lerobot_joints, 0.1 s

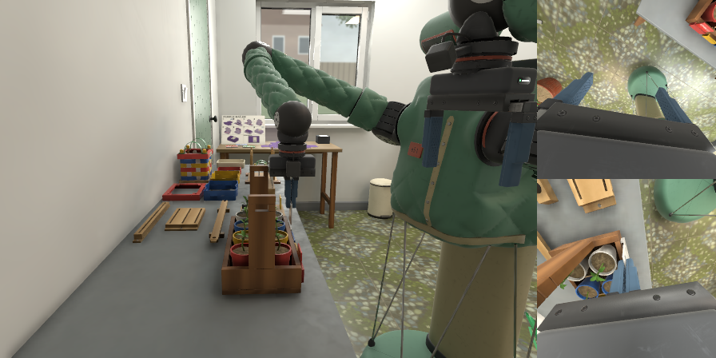R joints 119 28 -116 126 -75 66 14, 561 -3 104, 0 0 -100, -97 26 0, 2. L joints 110 82 -83 135 -68 107 -123, 473 398 269, 0 0 -100, 0 -100 0, 110. Torso joints 531. Base. Camera 850 719 351, -29 -93 -23, -95 30 1
{"right_j1.pos": 119.4, "right_j2.pos": 28.0, "right_j3.pos": -116.5, "right_j4.pos": 126.2, "right_j5.pos": -75.2, "right_j6.pos": 66.0, "right_j7.pos": 14.3, "right_grip.pos": 2, "left_j1.pos": 110.3, "left_j2.pos": 81.6, "left_j3.pos": -82.6, "left_j4.pos": 135.1, "left_j5.pos": -68.2, "left_j6.pos": 106.9, "left_j7.pos": -123.1, "left_grip.pos": 100, "t1.pos": 530.8, "forward.pos": 0.0, "left.pos": 0.0, "turn_left.pos": 0.0}

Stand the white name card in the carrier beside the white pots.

{"right_j1.pos": 119.2, "right_j2.pos": 27.9, "right_j3.pos": -116.6, "right_j4.pos": 126.3, "right_j5.pos": -75.7, "right_j6.pos": 65.8, "right_j7.pos": 14.6, "right_grip.pos": 0, "left_j1.pos": 110.2, "left_j2.pos": 81.8, "left_j3.pos": -82.6, "left_j4.pos": 135.1, "left_j5.pos": -68.2, "left_j6.pos": 106.9, "left_j7.pos": -123.2, "left_grip.pos": 100, "t1.pos": 530.8, "forward.pos": 0.0, "left.pos": 0.0, "turn_left.pos": 0.0}
